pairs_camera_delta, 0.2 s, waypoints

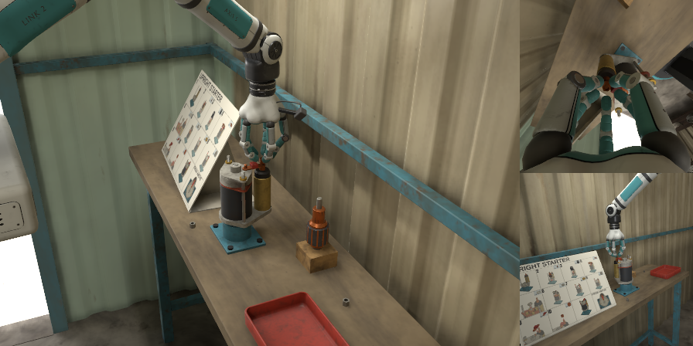R 6 -47 1284, 0 89 45, -100 4 -7, 25, tips 0 -20 147, 19 -6 147, 12 18 147, -12 16 147, -19 -6 147. Camera 757, 0 -89 -45

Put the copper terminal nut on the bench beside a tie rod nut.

position x=+0 y=-1 z=+0 grip=+3 thumb thumb_x=+0 thumb_y=-2 thumb_z=+0 index index_x=+2 index_y=-1 index_z=+0 middle middle_x=+1 middle_y=+1 middle_z=+0 ring ring_x=-1 ring_y=+2 ring_z=+0 little little_x=-2 little_y=-1 little_z=+0
